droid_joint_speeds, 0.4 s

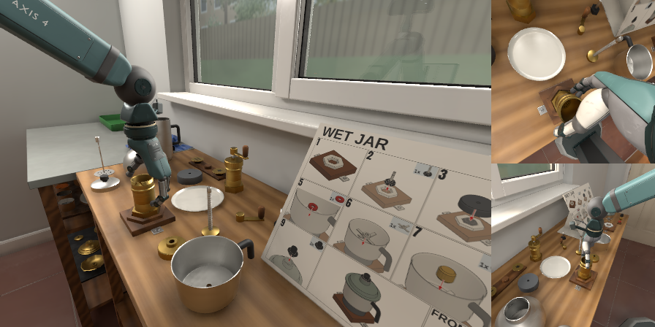R joints -4 28 97 55 70, 564 71 883, -24 55 -80, 32 -73 -60, 79, tips 15 0 124, 24 93 126, 6 93 125. Torso joints 530. Base. Camera 398 -480 1152, 62 70 -36, 75 -66 2

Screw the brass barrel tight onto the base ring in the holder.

[-0.06, 0.20, -0.33, 0.14, -2.08, 0.18, 0.000, 0.000, 0.000, 0.000, 0.000, 0.000, 0.000, 0.000, 0.000, 0.000, 0.000, 0.000, 0.000]
